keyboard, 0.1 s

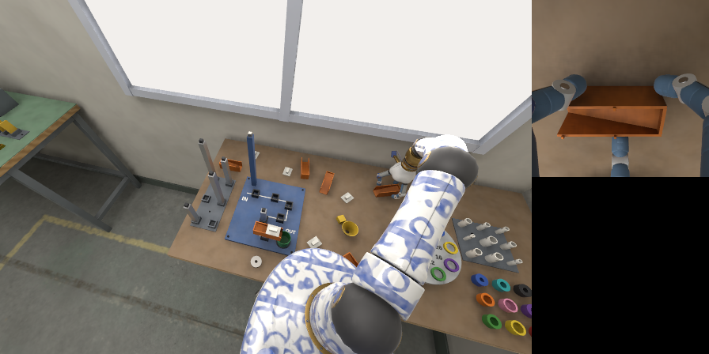R 537 783 488, 0 100 0, 91 0 -41, 70, tips 0 -43 147, 37 21 147, -37 21 146. Base. Camera 814, 0 82 57, 100 0 0

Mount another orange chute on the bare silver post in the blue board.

> x8 thumb 0 5 0 index -4 -3 0 middle 4 -2 0
